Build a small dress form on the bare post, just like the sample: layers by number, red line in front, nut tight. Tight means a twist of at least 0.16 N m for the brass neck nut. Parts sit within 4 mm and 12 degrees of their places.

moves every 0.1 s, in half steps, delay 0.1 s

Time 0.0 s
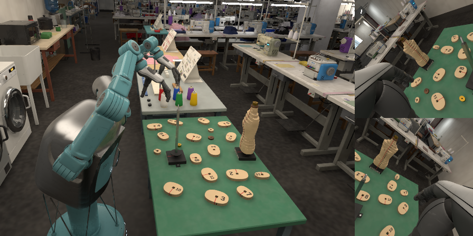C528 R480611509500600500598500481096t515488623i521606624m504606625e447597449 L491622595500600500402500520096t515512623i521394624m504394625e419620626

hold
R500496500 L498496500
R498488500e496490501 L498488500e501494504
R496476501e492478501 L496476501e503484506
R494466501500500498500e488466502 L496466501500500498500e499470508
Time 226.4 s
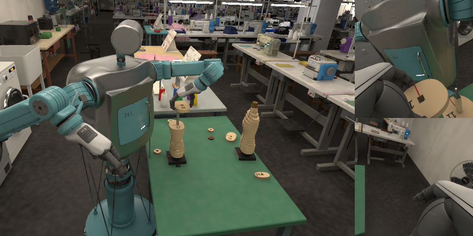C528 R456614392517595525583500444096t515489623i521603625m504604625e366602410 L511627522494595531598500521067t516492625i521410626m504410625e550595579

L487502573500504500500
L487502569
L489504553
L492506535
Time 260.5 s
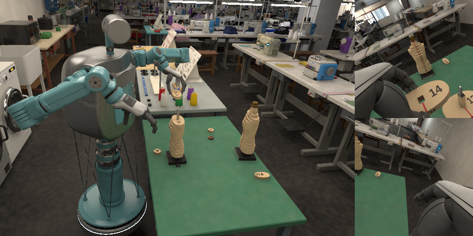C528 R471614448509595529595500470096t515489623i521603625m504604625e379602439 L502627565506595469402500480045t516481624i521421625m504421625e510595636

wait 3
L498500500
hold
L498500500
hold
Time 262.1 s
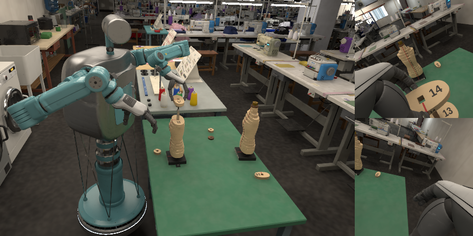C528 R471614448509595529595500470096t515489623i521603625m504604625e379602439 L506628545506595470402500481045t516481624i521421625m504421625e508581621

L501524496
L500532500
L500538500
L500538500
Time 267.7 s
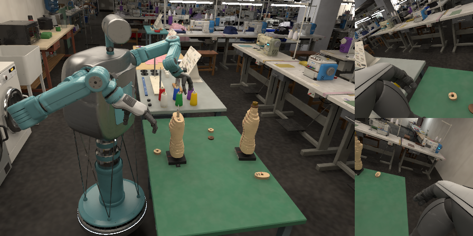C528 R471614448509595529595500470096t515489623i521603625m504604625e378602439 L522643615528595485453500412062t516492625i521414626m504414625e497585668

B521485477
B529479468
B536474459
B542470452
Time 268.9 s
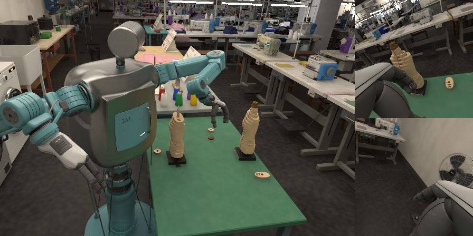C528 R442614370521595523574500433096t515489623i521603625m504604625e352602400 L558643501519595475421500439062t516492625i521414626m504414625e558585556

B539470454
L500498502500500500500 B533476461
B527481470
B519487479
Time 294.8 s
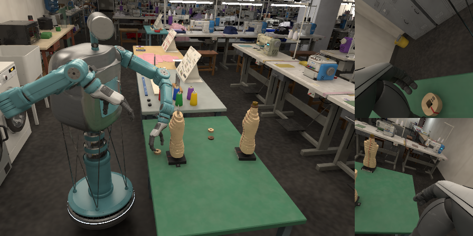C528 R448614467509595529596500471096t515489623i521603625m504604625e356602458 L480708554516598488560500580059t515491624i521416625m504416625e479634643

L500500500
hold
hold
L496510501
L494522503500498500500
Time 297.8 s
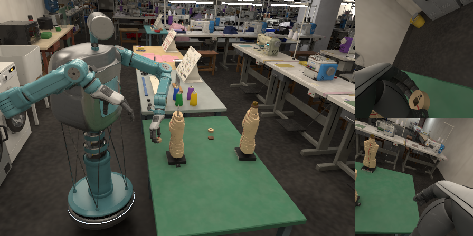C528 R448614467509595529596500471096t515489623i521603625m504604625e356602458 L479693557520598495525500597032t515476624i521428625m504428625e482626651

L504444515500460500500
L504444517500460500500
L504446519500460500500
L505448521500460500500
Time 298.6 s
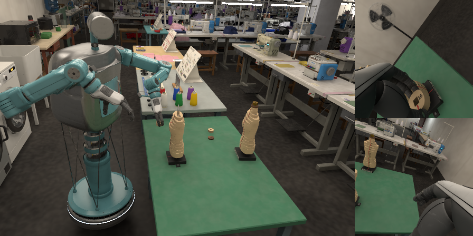C528 R448614467509595529596500471096t515489623i521603625m504604625e356602458 L482671566519598506468501595032t515476624i522429625m505428625e482623657

L516448520502460500500
L518450518502460500500e510474485
L518450516500462500500t503479494e510470485
L520448515500462498500t502485497i499510498m500505499
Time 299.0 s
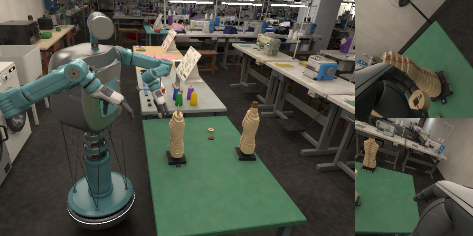C528 R448614467509595529596500471096t515489623i521603625m504604625e356602458 L485660570516598512442500582032t515476624i521429625m504429625e484618655

L525448513500460498500t502486497
L527450509502460500500
L530450504502460500500
L531450496500462500500
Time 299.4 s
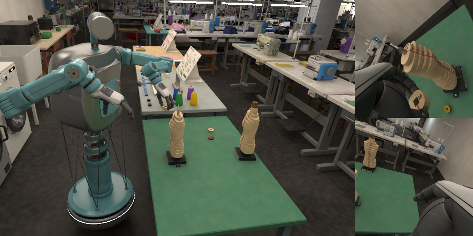C528 R448614467509595529596500471096t515489623i521603625m504604625e356602458 L491649572513598516421500562033t516477624i521428625m504429625e486613650

L531452492500462500500e505456458
L534454486502460500500e505436458
L535456480502460498500e502426454
L534458474500460498500e496426451
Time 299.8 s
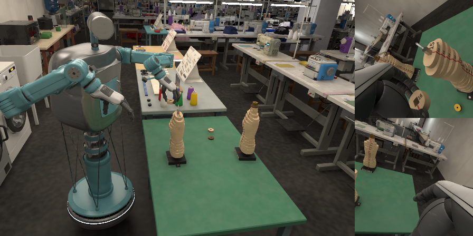C528 R448614467509595529596500471096t515489623i521603625m504604625e356602458 L498640570507598520407499537033t516477624i521428625m504429625e486601641

L532460470500462500500e490430448
L529464465500462500500e483432439
L525468459500460500500t501483495i500512497e476438432
L520470454500460498500t501484496i500511498e467440423
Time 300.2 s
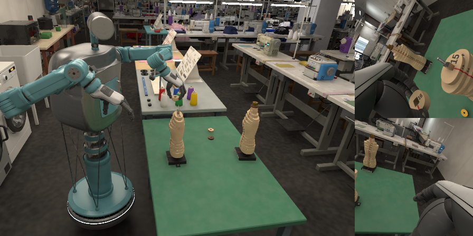C528 R448614467509595529596500471096t515489623i521603625m504604625e356602458 L503632563501598521400499509033t516477624i521428625m504429625e483587628

L512472451500462498500t501481495i499512497m500505498e462450421
L502480456498466498500t501479494i499514496m500506498e465472427
L495488463498472498500t502478494i499515496m500507498
L495494477500484498500
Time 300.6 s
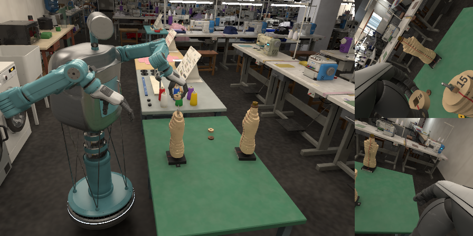C528 R448614467509595529596500471096t515489623i521603625m504604625e356602458 L504628553497598521401500484032t516476624i521429625m504429625e476581613

hold
Lt501485496i500510498m500504499
hold
hold
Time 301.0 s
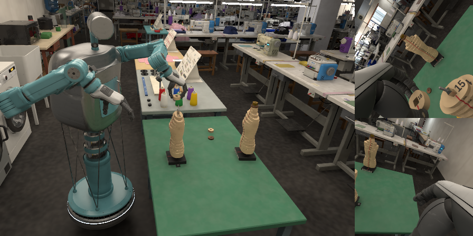C528 R448614467509595529596500471096t515489623i521603625m504604625e356602458 L504628552497598521402500482033t516477624i521429625m504429625e475581611

L505500478
L509500459498502500500
L510504451
L511506459500502500500
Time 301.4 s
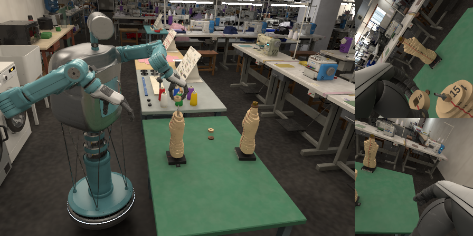C528 R448614467509595529596500471096t515489623i521603625m504604625e356602458 L505628546496598520402500482033t516476624i521428625m504429625e471582604

L507510475t501483496i499512498m501505499
L504516486t501485497i499510498
L502526496
L500534498
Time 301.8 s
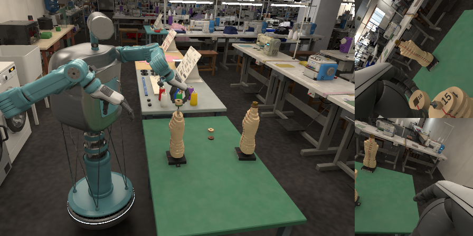C528 R448614467509595529596500471096t515489623i521603625m504604625e356602458 L506631542496598521401500483033t516477624i521428625m504429625e469585600

L500538500
L500538500
L500538500
L500536500
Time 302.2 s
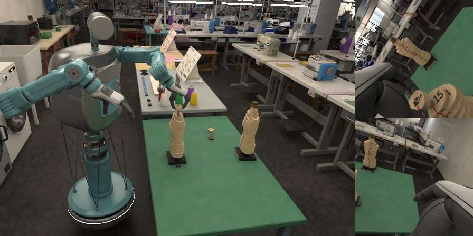C528 R448614467509595529596500471096t515489623i521603625m504604625e356602458 L506639542497598521401500483033t516477624i521428625m505429625e470590600

L500530500e506528503
L500520502e506522503
L500514502e502508498
L500510502t501484496i500511497e500500498
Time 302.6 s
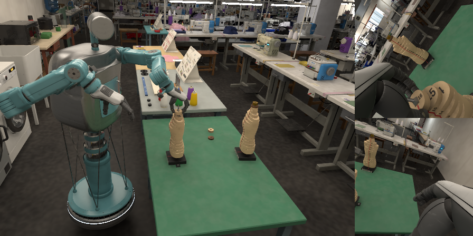C528 R448614467509595529596500471096t515489623i521603625m504604625e356602458 L506644542497598521401500483033t516477624i521428625m505429625e471593600

Lt501482495i500513497m500506498e502504502
Lt501479494i500514496
Lt501478494m500507498
Li499515496
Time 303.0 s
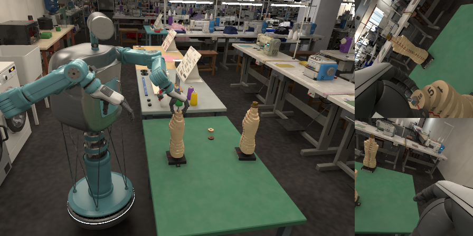C528 R448614467509595529596500471096t515489623i521603625m504604625e356602458 L506645542497598520401500483032t516476624i521429625m504429625e471594601

hold
Lt500489498i499507499m500503499
Lt500500499i501500500m501500500
Lt500501500i500499500m500499500
Lt500501500i500498500m500498500
Lt500501500i500498500m500498500
Lt500502500i500497500m500497500
Lt499509500i500492500m500492500
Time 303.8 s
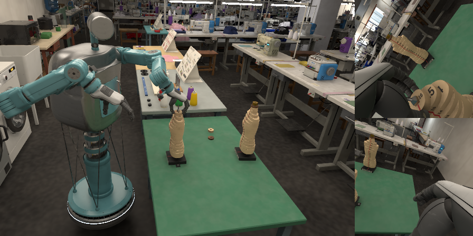C528 R448614467509595529596500471096t515489623i521603625m504604625e356602458 L506645542497598521401500483037t517479624i522426625m505426625e471594601

Lt499510500i500492500m500491500
hold
hold
hold
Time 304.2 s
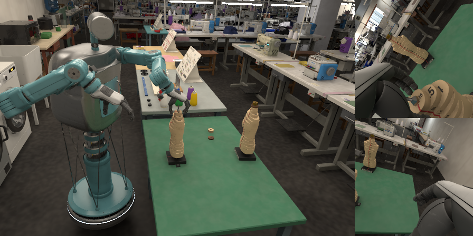C528 R448614467509595529596500471096t515489623i521603625m504604625e356602458 L506645542497598521401500483055t516488624i522418625m505418625e471594601

hold
L499490504m499500500
L497470510
L498456528498498500500
L501456553496496499500
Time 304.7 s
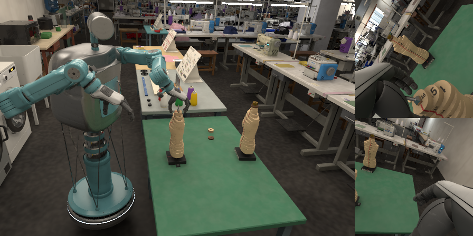C528 R448614467509595529596500471096t515489623i521603625m504604625e356602458 L506641544497598520401500483056t516489624i522417625m504417625e473591604

L513472576492494499500
L527498590490490499500e546494599
L541520594490488499500e540506600
L549536589490490499500e532516595
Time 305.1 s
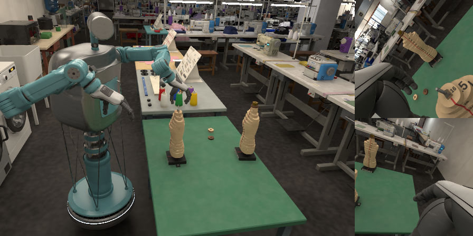C528 R448614467509595529596500471096t515489623i521603625m504604625e356602458 L510637559497599514403501478056t516489624i522417625m504417625e482589623

L554544583488490498500e525522590
L556550580488488497500
L557552576488488497500
L557556574488490497500
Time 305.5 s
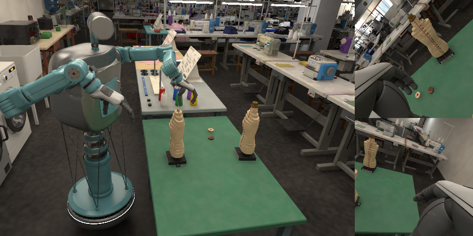C528 R448614467509595529596500471096t515489623i521603625m504604625e356602458 L521646576499600505405500470056t516489624i522417625m504417625e486595641

L559556572488490497500
L560558570489490495500
L558560568489490495500e497530552
L558562566489490495500
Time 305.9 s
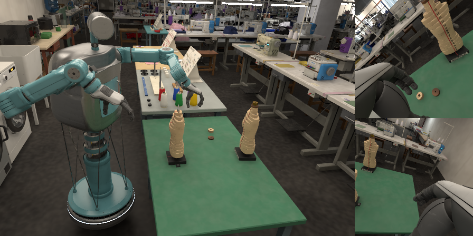C528 R448614467509595529596500471096t515489623i521603625m504604625e356602458 L534658591501600497407500463056t516489624i522417625m504417625e486602654

L558564564489490495500
L557566562489490495500
L557568562489488495500
L555568561489488493500
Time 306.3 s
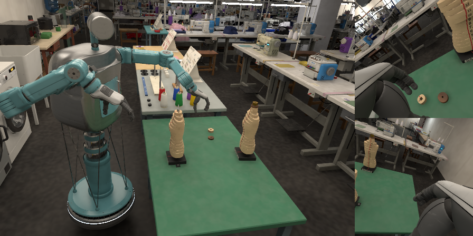C528 R448614467509595529596500471096t515489623i521603625m504604625e356602458 L546672603505599489410499457056t516489624i522417625m504417625e485610661

L555572559489490493500e492534513
L554574555489490493500
L550576553489490493500
L546580548491490493500
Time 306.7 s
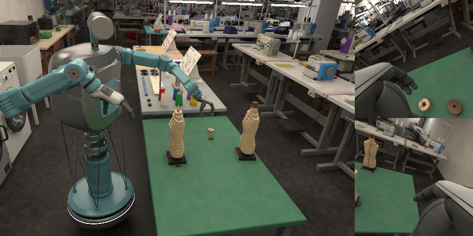C528 R448614467509595529596500471096t515489623i521603625m504604625e356602458 L558687615510598482414499450056t516489624i522417625m504417625e483618662

L539578539491490493500
L530572530491490493500
L520560519493492493500
L511550509495494495500
